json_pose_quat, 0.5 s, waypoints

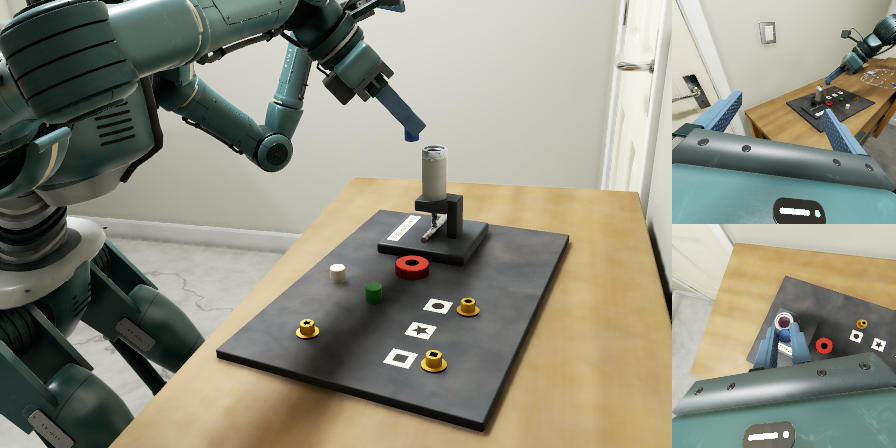R 541 -86 180, 63 18 -76, 28 -96 1, 18. L 452 294 269, 66 -75 -8, -73 -62 -26, 110. Base. Camera 591 -880 380, -17 91 -39, 98 16 -6
{"right": {"position": [0.541, -0.086, 0.180], "rotation": [0.046, -0.928, -0.133, -0.344], "gripper": 0.018}, "left": {"position": [0.452, 0.294, 0.269], "rotation": [0.193, 0.623, -0.388, 0.652], "gripper": 0.110}, "base": [0.000, 0.000, 0.000]}

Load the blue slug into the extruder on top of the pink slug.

{"right": {"position": [0.566, -0.078, 0.176], "gripper": 0.014}}
